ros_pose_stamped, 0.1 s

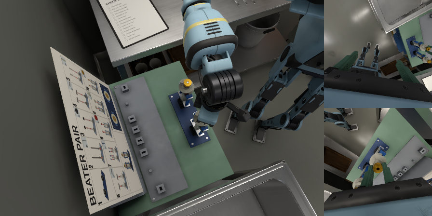R 391 -429 1005, 0 -1 -100, 100 1 0, 25. L 360 -61 1255, 0 0 -100, 0 -100 0, 110. Base. Camera 623 -480 1629, -31 -13 -94, -34 94 -1
right_pose: {position: {x: 0.3913, y: -0.4287, z: 1.0050}, orientation: {x: 0.703, y: 0.711, z: -0.003, w: 0.002}}
right_gripper: {position: 0.0253}
left_pose: {position: {x: 0.3604, y: -0.0614, z: 1.2549}, orientation: {x: -1.000, y: 0.001, z: 0.001, w: 0.002}}
left_gripper: {position: 0.1100}
base: {forward: 0.0000, left: 0.0000, turn_left: 0.000}

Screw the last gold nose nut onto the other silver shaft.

right_pose: {position: {x: 0.3912, y: -0.4287, z: 0.9990}, orientation: {x: 0.703, y: 0.711, z: -0.002, w: 0.002}}
right_gripper: {position: 0.0005}
left_pose: {position: {x: 0.3603, y: -0.0614, z: 1.2551}, orientation: {x: -1.000, y: 0.001, z: 0.001, w: 0.002}}
base: {forward: 0.0001, left: 0.0001, turn_left: 0.000}
